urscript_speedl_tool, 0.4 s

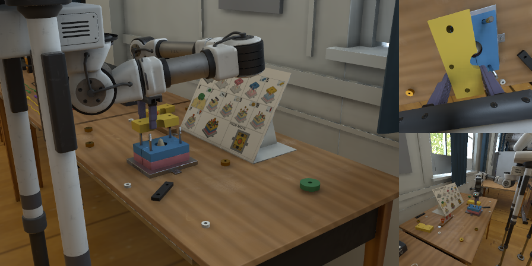R -167 430 1321, -1 100 0, 57 1 -82, 54. Base. Camera 564, -1 33 94, 100 2 0

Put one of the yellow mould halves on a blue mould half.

speedl(in_tool([0.000, 0.000, 0.042, 0.00, 0.00, 0.00]), a=5)
rq_move(152)
set_base([0.000, 0.000, 0.000])
